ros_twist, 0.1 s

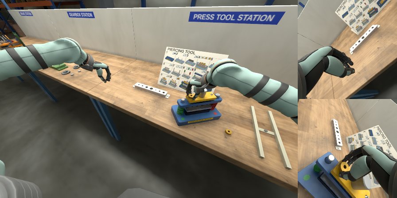R 581 -80 163, 1 1 -100, 86 51 1, 22, tips 9 19 104, 20 54 105, 4 54 105. L 543 363 222, 0 0 -100, -97 26 0, 5, tips 13 -30 105, 20 -48 105, 5 -48 105. Base. Camera 143 22 517, 70 20 -68, 24 -97 -3

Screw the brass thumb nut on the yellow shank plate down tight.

right_twist: {linear: {x: -0.002, y: 0.000, z: 0.004}, angular: {x: 0.00, y: 0.00, z: 0.00}}
right_gripper: {position: 0.025}
right_thumb: {thumb_x: -0.003, thumb_y: -0.023, thumb_z: 0.004}
right_index: {index_x: 0.001, index_y: 0.016, index_z: 0.002}
right_middle: {middle_x: 0.001, middle_y: 0.022, middle_z: 0.003}
left_twist: {linear: {x: 0.000, y: 0.000, z: 0.000}, angular: {x: 0.00, y: 0.00, z: 0.00}}
left_gripper: {position: 0.005}
left_thumb: {thumb_x: 0.000, thumb_y: 0.000, thumb_z: 0.000}
left_index: {index_x: 0.000, index_y: 0.000, index_z: 0.000}
left_middle: {middle_x: 0.000, middle_y: 0.000, middle_z: 0.000}
cmd_vel: {linear: {x: 0.000, y: 0.000}, angular: {z: 0.00}}
